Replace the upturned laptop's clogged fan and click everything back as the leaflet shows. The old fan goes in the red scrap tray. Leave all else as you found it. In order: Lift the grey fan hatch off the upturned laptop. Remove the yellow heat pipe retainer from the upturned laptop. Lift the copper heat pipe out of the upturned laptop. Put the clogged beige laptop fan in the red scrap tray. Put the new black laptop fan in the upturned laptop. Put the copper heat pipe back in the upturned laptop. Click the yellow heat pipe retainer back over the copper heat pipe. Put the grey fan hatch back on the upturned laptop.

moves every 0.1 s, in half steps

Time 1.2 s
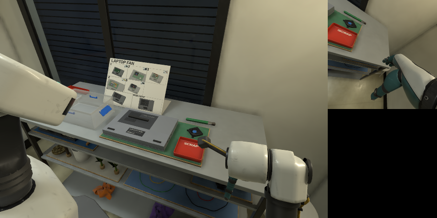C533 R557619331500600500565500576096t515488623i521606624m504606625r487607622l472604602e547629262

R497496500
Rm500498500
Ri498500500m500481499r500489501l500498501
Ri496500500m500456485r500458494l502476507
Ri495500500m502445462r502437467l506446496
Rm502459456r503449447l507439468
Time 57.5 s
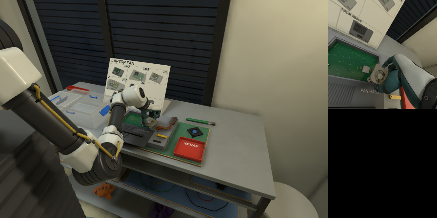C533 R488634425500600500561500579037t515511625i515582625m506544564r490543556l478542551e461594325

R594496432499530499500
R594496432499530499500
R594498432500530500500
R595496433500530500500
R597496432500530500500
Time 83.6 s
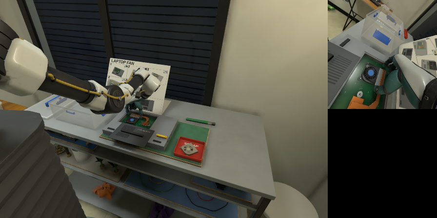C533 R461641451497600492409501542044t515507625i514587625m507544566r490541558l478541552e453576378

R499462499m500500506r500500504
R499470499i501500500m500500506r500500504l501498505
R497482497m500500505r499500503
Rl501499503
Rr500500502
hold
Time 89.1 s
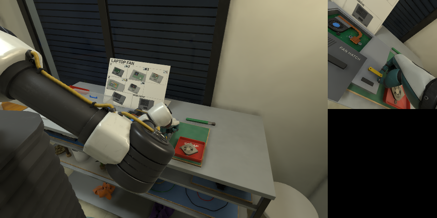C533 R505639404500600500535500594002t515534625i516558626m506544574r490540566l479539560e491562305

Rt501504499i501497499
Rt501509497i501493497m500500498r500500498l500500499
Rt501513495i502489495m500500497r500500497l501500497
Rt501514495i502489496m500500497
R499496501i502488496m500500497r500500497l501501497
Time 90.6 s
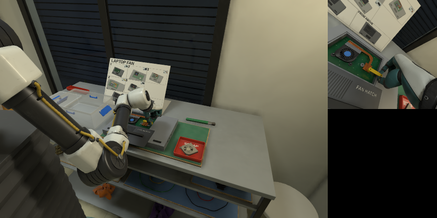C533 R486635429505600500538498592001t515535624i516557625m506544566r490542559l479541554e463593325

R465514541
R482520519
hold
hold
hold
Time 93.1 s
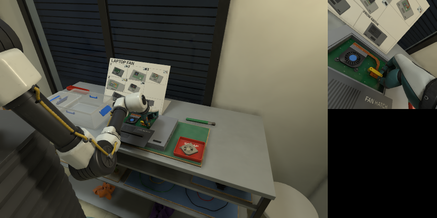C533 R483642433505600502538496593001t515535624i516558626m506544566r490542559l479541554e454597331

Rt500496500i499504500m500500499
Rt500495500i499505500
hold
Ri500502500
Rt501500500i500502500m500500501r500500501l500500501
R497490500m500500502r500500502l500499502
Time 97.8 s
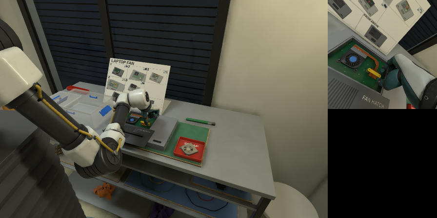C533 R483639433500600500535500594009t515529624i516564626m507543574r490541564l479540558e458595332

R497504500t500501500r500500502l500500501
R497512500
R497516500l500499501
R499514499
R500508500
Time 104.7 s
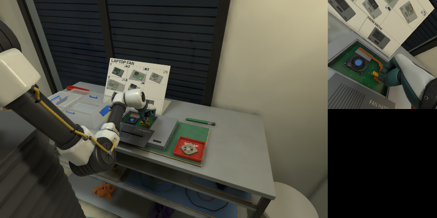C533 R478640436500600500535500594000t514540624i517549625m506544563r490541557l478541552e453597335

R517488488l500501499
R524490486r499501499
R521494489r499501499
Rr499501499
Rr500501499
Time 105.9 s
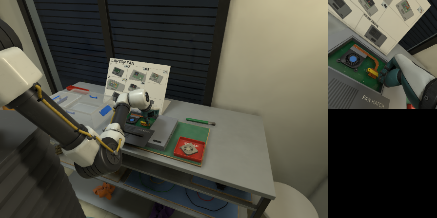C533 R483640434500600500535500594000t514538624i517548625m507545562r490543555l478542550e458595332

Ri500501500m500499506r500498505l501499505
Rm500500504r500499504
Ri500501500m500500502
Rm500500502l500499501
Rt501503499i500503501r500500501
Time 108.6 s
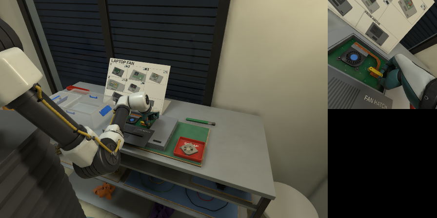C533 R483643433500600500535500594000t515536623i516558624m507544569r490540562l479539556e456596332

Rt501507498i501492497m500500497r500500497l500500498
Rt501509497i502489496m500500497l500500498
Rt501512496i502487495m500500497r500501497l500501498
Rt501513495i502486495l500500498
Rt500506498i501493498r500500499l501500500
Rt500499500i500501500m500500502r500499502l500499501
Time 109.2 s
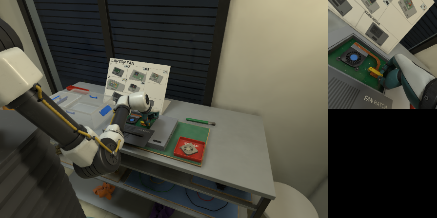C533 R483643434500600500535500594000t515536623i516557624m507544565r491540557l479540552e456596332

R499482499t500499500m500500502
R499466499t500501500r500500501l500500501
R499454499i500499500
R499452499t500498501i500501501m500500502r500500502l500500502
R499462499t500496501i500503501r500500503l500500503
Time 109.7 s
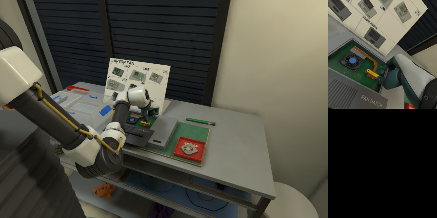C533 R482636433500600500535500594001t515536623i516559624m507544567r491540559l479539554e459594332

Ri499503501r500500503l500500503
Rt500497501i499503501m499500502l500500503
Rm499500502r500500502
Rl500500502
Ri500501500m500500502r500500502
Rt500494501i500508501m500500505
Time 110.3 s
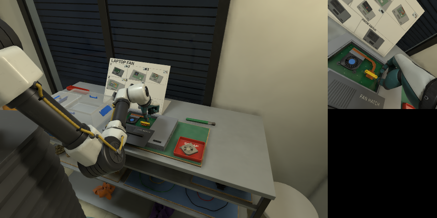C533 R483633433500600500535500594007t515531624i515563626m506544570r491540564l478539559e460594332

Rt499481502i500520502m499501523
R497496500t500467501i503528502m498529548r499500501
Rt500465498i507532498m498554548
Rt501474496i504522496m500552528r500501501l501500501
Rt500487497i505513497m502533507
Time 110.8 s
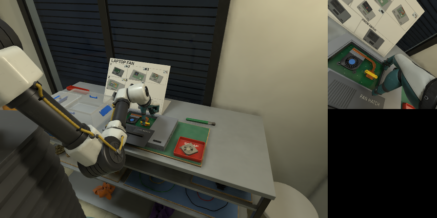C533 R483633433500600500535500594086t515493625i520598626m504589625r490540565l479539559e460594332

Rm502517500
Rm501510500
R496498496t500506501i501494500m500491499
R484498482t500511501i501489500m500489499
R468498461t500515501i501489500m500489500
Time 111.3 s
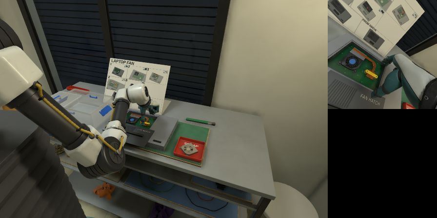C533 R482633433500600500535500594087t515494624i523596626m506595625r490540566l479539560e460594331

R451498438t500513500i500490499m500487500
R441496423t500512500i500488500m500488500
R435496417t500513500i500487500m500488500
R438498423t500512500i500487500m500488500
R450502439t500511500i500488500m500488500
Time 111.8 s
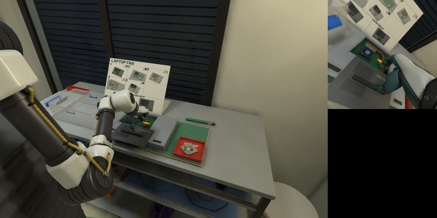C533 R469633416500600500535500594049t515514624i524578625m506578625r490540566l479539560e455596314

R465506456t500509500i500488500m500488500
R481504479t500509500i500496500m500495500
R491502492t500508500i500495500m500496500
Rt500503499
Rt501510497i499492498m500492498r500500498l500500498
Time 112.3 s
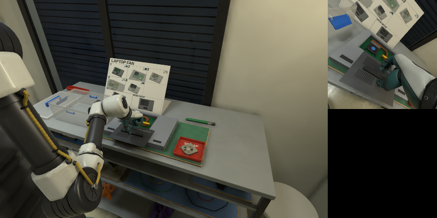C533 R465634410500600500535500594026t515526624i524568625m506567625r490540566l479539560e451596308

Rt500505499i500498499m500498499r499500500l500500499
Rt501512497i499496499m500495498r500500498l500500498
Rt500498501i500501501m500501501r500500501l500500501
R499498504t500505499i500496500m500497500r500500499l500500499
Rt499492502i501503501m500504501r500500502l500500501
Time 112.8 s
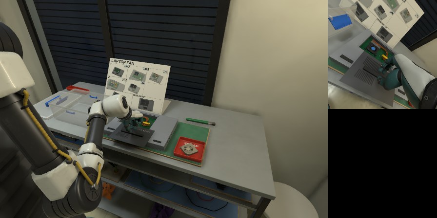C533 R465634410500600500535500594014t516534623i523562625m506562624r490540565l479539559e451596308

Rm500503501
hold
hold
R497498500i500501500
R497506500
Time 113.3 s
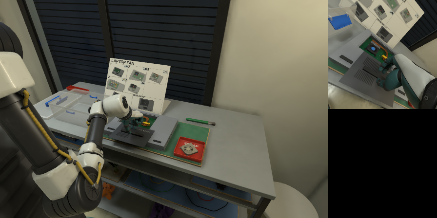C533 R465634410500600500535500594023t515528624i524566625m506565625r490540566l479539559e451596308

R499516499
R500522500
R500518500
R499510501
hold
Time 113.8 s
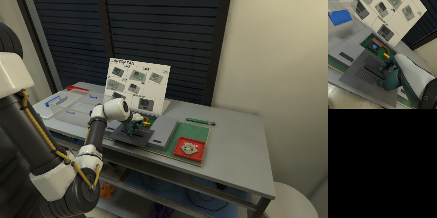C533 R465638410500600500535500594023t515528624i524566625m506565625r490540566l479539559e450597308

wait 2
Rt500504500i500496500m500495500
hold
Ri500495500m500495500
Rt500504500i500495500m500495500
Ri500495500m500499500
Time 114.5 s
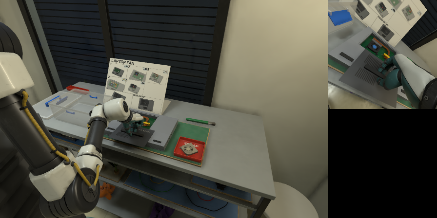C533 R465638410500600500535500594014t515531624i524561625m506560626r490540566l479539559e450597308

Rt500504500i500495500
Rt500504500i500499500
Rt500501500i499498500m500499500
Rt501505499i499496499m500496499r500500498l500500499
Rt501507497i499495498m500495498r500500497l500500497
R497496500m500496498l501500497
R497488500t501508498i499494498m500496499r500500497
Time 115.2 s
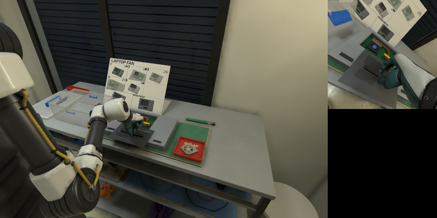C533 R465638410500600500535500594009t515533624i524558625m506558625r490540564l479539557e450597308

R499482513r500500497l501501498
R501480534i499495499l500500498
R502486559t501509498r500500497l500500498
R501492578499500499500r500500497l500500498
R502496589
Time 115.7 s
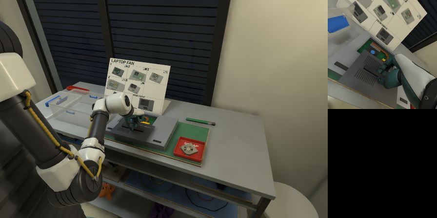C533 R465636417500600500535500594009t515533624i524557626m506558626r491540560l479540554e448599318

R503496590
R503498582499500499500m500496498r499501499l500501499
R502496568
R499496545
R499496521r500501499l500501499
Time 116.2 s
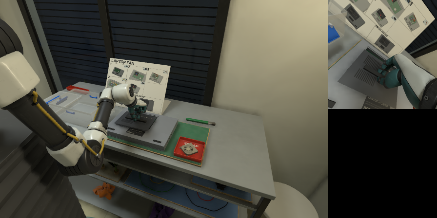C533 R466636437500600498535501594009t515534625i524557626m507558625r490541558l478541552e443600337

hold
R499496499501500499500
Rr500501499
hold
hold
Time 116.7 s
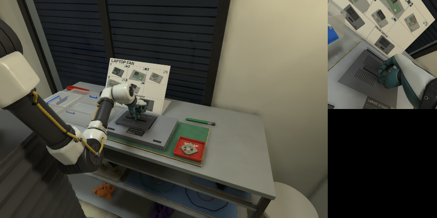C533 R466636437501600499535501594009t515534625i524557626m507558625r490542557l478542551e442600338

hold
R499496499
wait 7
R503498508
R508498518503502500500
R511498527
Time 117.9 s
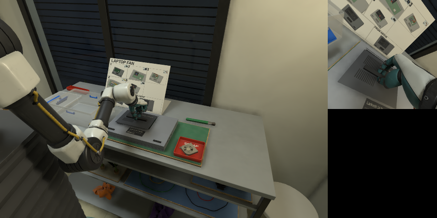C533 R467636439501600500535500593009t515534625i524557626m507558625r490542557l478542551e443600339

R511500527503502500500
R506504520
R502508510
R497508500
R497506497
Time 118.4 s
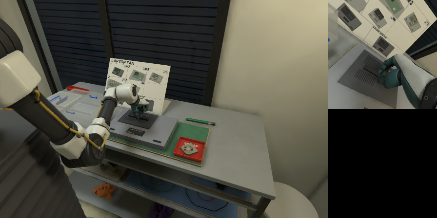C533 R469638443501600500536499593009t515534625i524557626m507558625r490542557l478542551e443599342

hold
R499502499
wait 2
R499504499t501511496i499494498
R499510499t502518494i498491497m499492497r500500501
R499514499t503522492i498489496m499491496r500501500
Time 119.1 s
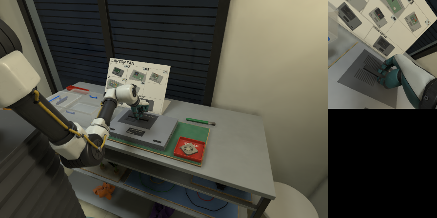C533 R469639443501600501536499593009t515533624i524557626m507558625r490542557l478542551e442599342

R499520499t503522492m499491496
R499526499
R499530499i498489496m500490495r500500499
R499530499
hold
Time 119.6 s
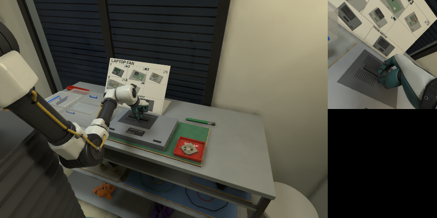C533 R469639443501600501536498593008t515534624i524556626m507557625r490543556l478542551e442599342

R499520499
R497510497
R497502497
R497496497
R497492497
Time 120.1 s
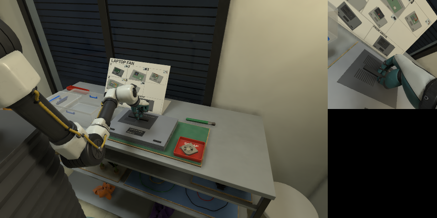C533 R469639443500600500536499593008t515534624i524556626m507557625r490543556l478542551e443599342

R496490499
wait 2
Rt501516495i498491497m499492497
Rt500506499i499497499m499497499
R499494499t500499500i500501500m500501500
R499494499t500497500i500503500m500503500
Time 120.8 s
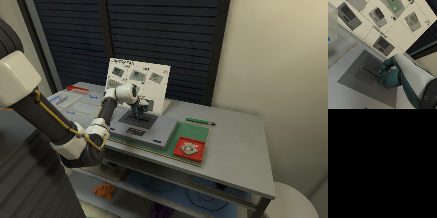C533 R469639443501600500536499593010t515533625i525558626m507558626r490543556l478542551e442599342

Rt500495499i500505499m501505499
Rt500484499i500518499m500517499r500499502l501498502
Rt500477500i499523500m500524500r500498506l500499503
Rt500482500i499521500m499520500r500499504l500498506
Ri499511500r500499503
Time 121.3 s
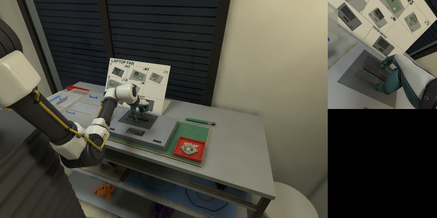C533 R469638443501600501536499593057t515510624i524583626m507583625r490541561l478540556e443599342

Rr500500502l500500503
Rl501500502
Rr500500502
Rr500500502
Rr500500502l500500501
R497498500r500500502
hold
R497496500r500499501
